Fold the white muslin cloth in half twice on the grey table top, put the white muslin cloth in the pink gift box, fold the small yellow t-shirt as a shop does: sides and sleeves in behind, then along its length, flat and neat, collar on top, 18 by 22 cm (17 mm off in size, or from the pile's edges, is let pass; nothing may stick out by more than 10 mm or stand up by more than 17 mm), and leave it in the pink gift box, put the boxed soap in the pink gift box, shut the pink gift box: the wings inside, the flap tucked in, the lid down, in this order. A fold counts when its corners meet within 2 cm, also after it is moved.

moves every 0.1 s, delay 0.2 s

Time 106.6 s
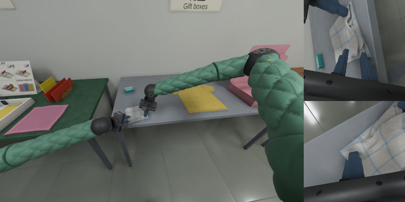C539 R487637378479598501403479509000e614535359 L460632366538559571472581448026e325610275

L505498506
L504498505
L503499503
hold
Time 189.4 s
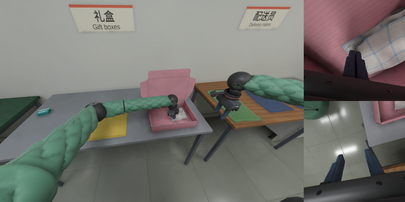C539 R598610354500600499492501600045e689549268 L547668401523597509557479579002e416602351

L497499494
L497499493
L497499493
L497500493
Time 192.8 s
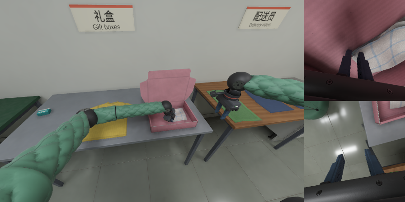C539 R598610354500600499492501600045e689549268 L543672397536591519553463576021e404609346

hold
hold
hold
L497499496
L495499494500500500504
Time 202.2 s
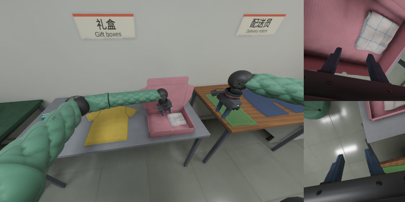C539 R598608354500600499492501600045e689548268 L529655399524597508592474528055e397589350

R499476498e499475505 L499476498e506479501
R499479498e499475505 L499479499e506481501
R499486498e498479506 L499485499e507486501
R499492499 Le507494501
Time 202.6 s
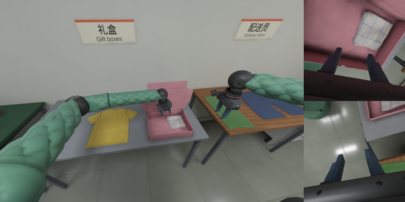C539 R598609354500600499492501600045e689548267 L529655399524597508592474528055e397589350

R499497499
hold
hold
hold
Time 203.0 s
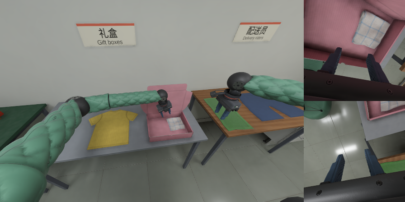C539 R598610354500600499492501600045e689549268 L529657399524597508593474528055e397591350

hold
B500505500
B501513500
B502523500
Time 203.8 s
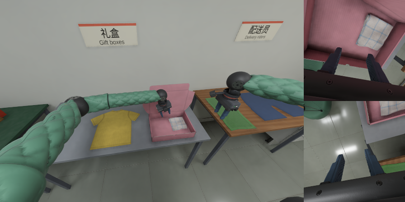C539 R596610354500600499492501600045e687548269 L527656399524597508593475528055e394591350

B505563502
B505567501
B505569501
B506572502
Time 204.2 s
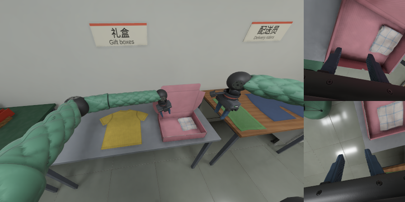C539 R597610354500600499492501600045e685548268 L528656399525597508592474528055e393591350

B506572502
B506571502
B506570502
B505564502
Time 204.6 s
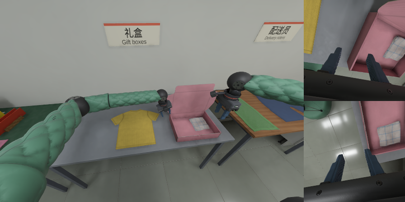C539 R598610354500600499492501600045e689548268 L529656399524597508592474528055e397591350

B505559501
B505553501
B504545501
B503537501
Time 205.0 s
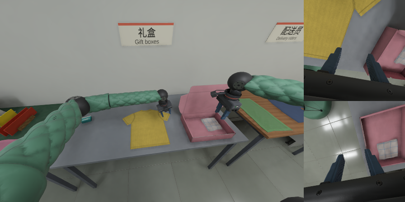C539 R599610354500600499492501600045e688549267 L530656399525597508592474528055e396591350

B502529501
B501518501
B501509500
hold
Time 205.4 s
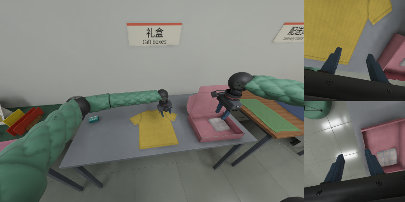C539 R599610354500600499492501600045e690549266 L530656399525597508592474528055e399591350

hold
hold
hold
hold
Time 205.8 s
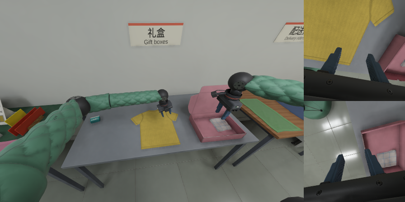C539 R598610354500600499492501600045e689549267 L529656399524597508593475528055e397591350

R486505499500503500500 L487499502500500500500
R476513500500507500500 L478501505500501501497
R466521501500511500500 L467504509500501502500
R459525501500513500500 L462505510499501503500
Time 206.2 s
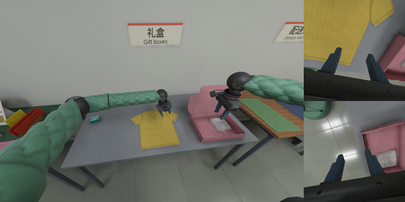C539 R595612354500600499495501600045e688547272 L526656400524597508593475528055e394591349

R455527501500514500500e479484552 L459506511499501503500e483497494
R454527500501514500497e476485554 L459506511499502502496e483496494
R454527500501514500500e472489556 L458506512500502502500
R455527500500514500500e471495555 L460506511500502503500
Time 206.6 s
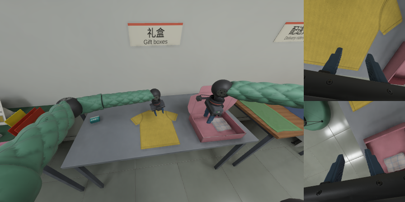C539 R578623355500600499513501599045e681541291 L511659404521598506594478526048e384589345

R455527500500515500500e467498556 L461506511499501503500
R455528500501515500500e465500555 L463507511499501503496
R456528499501515500500e464504552 L464509510499502503500
R456528499500515501500e461508550 L465509510500502503497
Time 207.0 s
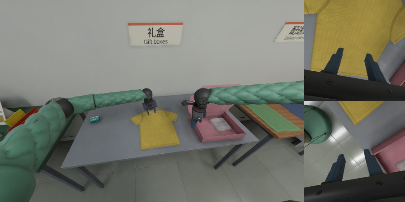C539 R560635355501600499534500594042e668539313 L495663410517598505595482525044e377588342

R456529499500516501500 L466509510500502503500
R457528499500516500497 L469509510499502503500
R456529498501516500500 L469511510499501503500
R456529497501516500500e457521540 L471511510500501503497
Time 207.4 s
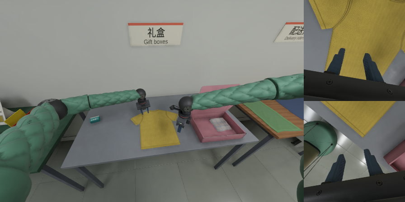C539 R542648355500600500554500584042e653544332 L481667414513599504597486522041e372588339

R456529497500516500500e456524537 L473512509500501503500
R457529497500516500500e455525534 L474512509500502503500
R457529497501516501500e456528530 L474514509500502503500e505503502
R458530497501517501496e456531526 L474515509500501502500
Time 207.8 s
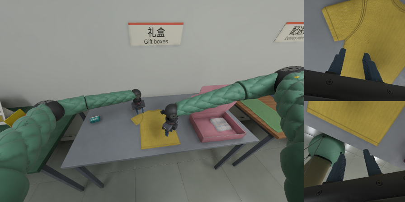C539 R527659355501600500570500571039e639550344 L471672418510600502597490520038e370589337

R458531497500517500500e456532524 L475517508499501502500
R457530497500517500500 L476517510499502502496
R458530497501517500500 L479518509500502503500
R459532496501518500500 L480520508500502503494
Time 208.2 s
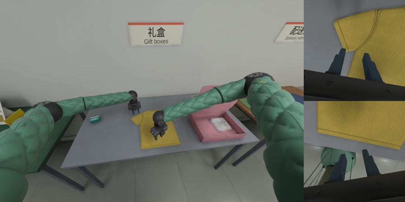C539 R509672354501600500585500552035e621561355 L460679422506600501598494518038e369589336

R459531496500518501500e458536511 L482521508500502503500
R461529496500518501497e460534508 L484521508
R470523497501514501500e469526505 L489517505500501502500
R481515497501509500500e480520502 L494511503500501502500
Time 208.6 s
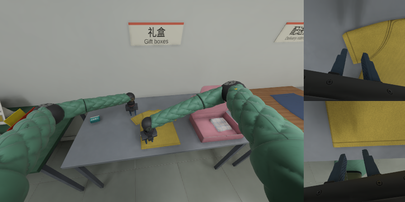C539 R490687353501600499597500526035e600579362 L451689427502600500599498515032e371594335

R492506499501504500500e492512500 L499503501
Re497505500
R501498499500500501500
L501498499
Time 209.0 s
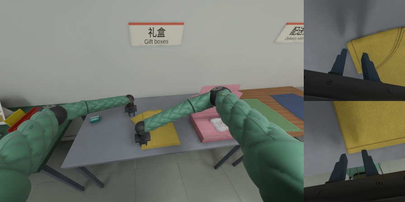C539 R483694352501600500599499515032e595584362 L449694428501600500599499514032e372595335

hold
hold
hold
hold
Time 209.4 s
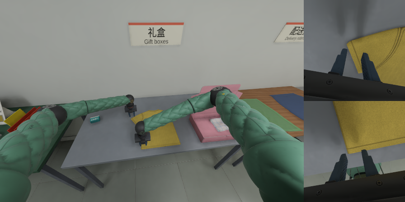C539 R482693352500600500599500515032e595583362 L449693428500600500599499514032e372595336

hold
R502499499 L502498499
hold
L502498499
R501499499
hold
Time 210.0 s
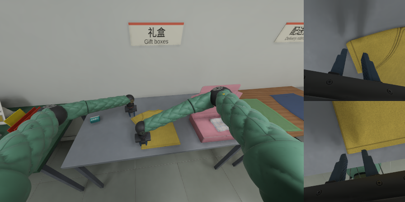C539 R483693352500600500599500515032e596583362 L449693428501600500599499514032e372595336

hold
R500506498 L501505499
R500512498 L501512500
R500516498 L501516500
R500515499500500500497 L501514500500500500497
R500515498 L501514499
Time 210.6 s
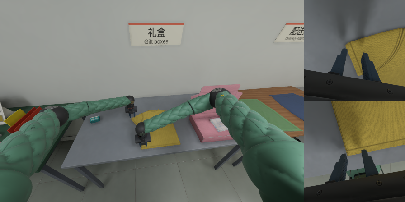C539 R483698352500600500599500515032e595587362 L449698429501600500599499514032e374597336

R500513498e494509499 L501513500e515510505
R501508498e495505500 L501508500
L501501499
R501499499
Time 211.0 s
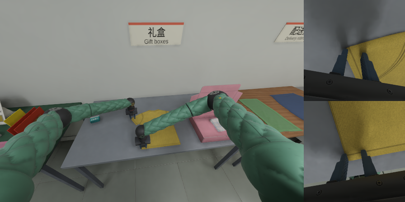C539 R482703352500600500599500515029e593590361 L450703429501600500599499514029e376600336

hold
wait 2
L501499499
R501500499 L501500499
R501501499 L501501499
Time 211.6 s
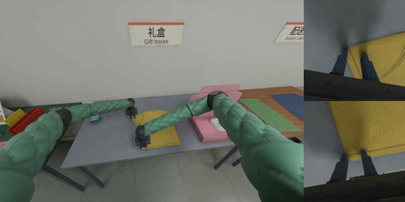C539 R482704352500600500599500515029e593590361 L450704429501600500599499514029e376600336

R501502499 L501502499
R500502499
hold
L501502499
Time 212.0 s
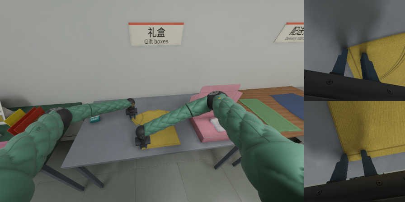C539 R482704352500600500599500515029e593590362 L450704429501600500599499514029e376600336

hold
hold
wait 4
R501501499500500500497 L500502499500500500497
R502501499500500500496 L501502499500500500496
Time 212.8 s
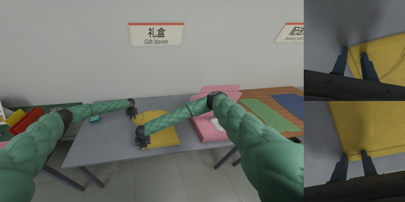C539 R482704352501600500599499514029e593590362 L450704429500600500599500514029e377600337

R502501499501500501496 L502501499
R503501499 L503501499
R503502499500500500496 L503501499500500500496
R504502499 L504501499
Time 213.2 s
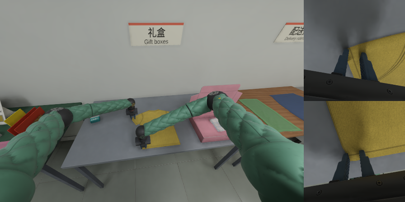C539 R483704352500600500599500514022e593590362 L450704430500600500599500514025e377600337

R504501499500500500496 L503501499501500500496
R504501499 L503501499
R504501499500500500496 L503501498500500500496
R504501499 L503501499
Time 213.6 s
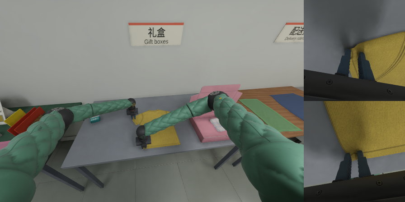C539 R484704352501600500599499514014e594590361 L451704430500600500599500514018e377601337

R504502500500500500497 L503501499500500500496
R504502500 L503501499
R504501499500500501497 L503502499500500500497
hold
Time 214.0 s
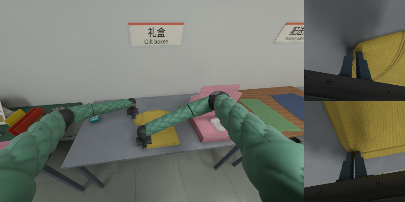C539 R485704353501600500599499514005e595590361 L452704430500600500599500514010e378601337

R502502499 L502501498500500500497
hold
hold
R502501499500500499506
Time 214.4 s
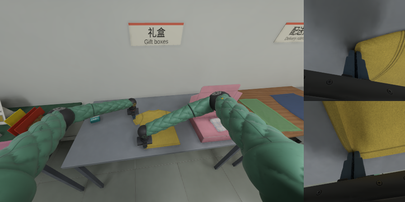C539 R485704353500600500599500514002e596590361 L453704430500600500599500514003e379601338

L501502498
L501502498500500500506
R501502498
hold
hold
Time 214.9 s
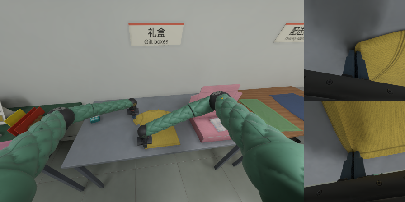C539 R486704353501600500599500514002e596590361 L453704430500600500599500514003e379601338

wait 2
R501498499 L500497498
R501494498501500501500 L500492498
R501491498 L500488499
R500490498 L500486499
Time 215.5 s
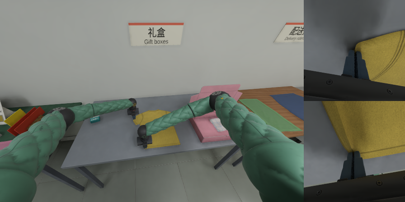C539 R486704353501600500599499514002e596590361 L453704430500600500599500514003e379601338

R500493499 L501490499
L501495499
R501499499
L500499499
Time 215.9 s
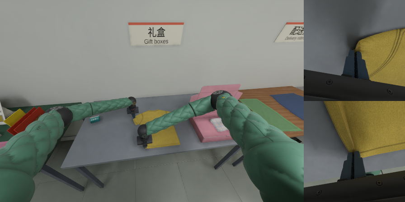C539 R486701352500600501599500514002e597588361 L453700429500600500599499514003e377599337

hold
L500499499500499501500
L501498499
R498499498 L498498498500500500500
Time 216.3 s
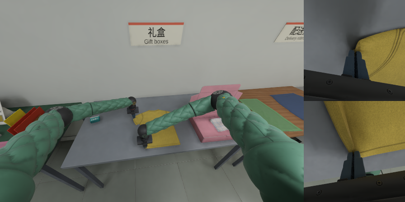C539 R486701352500600500599500514002e598588360 L453700429500600500599500514003e377599337

R493499496 L493499495
R486499493 L486499493
R481500491e479505504 L482499492
R478500490 L478499491
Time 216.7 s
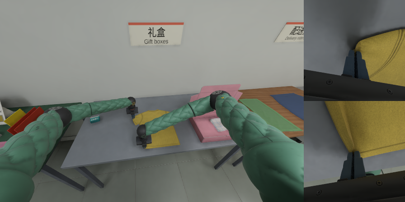C539 R483701351500600500599500514002e595589361 L450700428500600500599500514003e374599336

R478499491 L477500490
R479500490 L478500491e492501495
R479500490 L478500491e492500495
R479499490 L480499491e493501495
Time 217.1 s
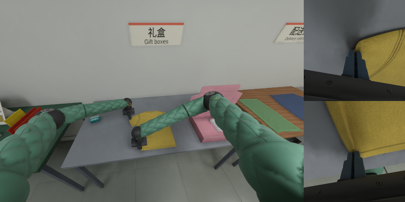C539 R474702348500600501599500514002e586592363 L441701425500600500599500514003e368598331

R479499491 L479499490e492502494
R479499491 L479499491
R479499490 L478500491
R479499490e476506501 L479500491
